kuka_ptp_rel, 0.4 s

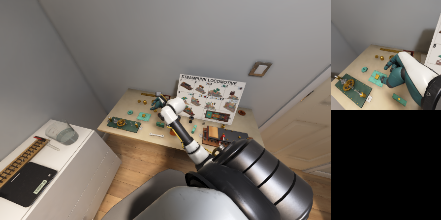R joints 3 17 117 14 -64 65, 517 -261 152, 46 54 -70, 76 -65 0, 11, tips 15 28 124, 15 66 125, 7 44 74, -10 41 66, -21 39 60. Torso joints 435. Base. Head -34 48. Camera 58 -48 677, 55 -38 -75, -57 -82 0

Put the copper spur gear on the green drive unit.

PTP_REL {A1 0.02, A2 -0.16, A3 0.06, A4 -0.13, A5 -0.10, A6 -0.08}
GRIP(11.3)
SET_base({forward -35.7, left -68.7, turn_left -8.12})
